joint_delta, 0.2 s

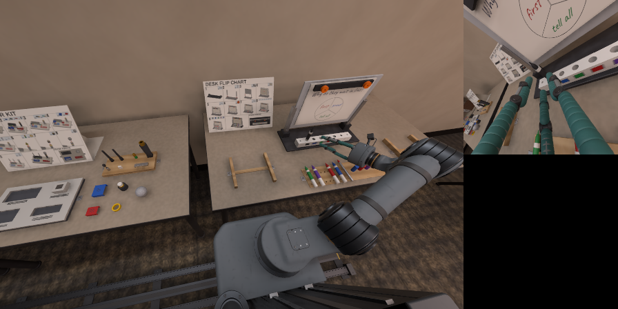R joints 89 -22 62 88 52 92 8, 481 -419 120, 86 41 -29, 41 -91 -7, 37. Torso joints 687. Base. Camera 13 156 733, 60 -11 -79, -17 -98 0

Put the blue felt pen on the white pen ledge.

R488513429551491398593500
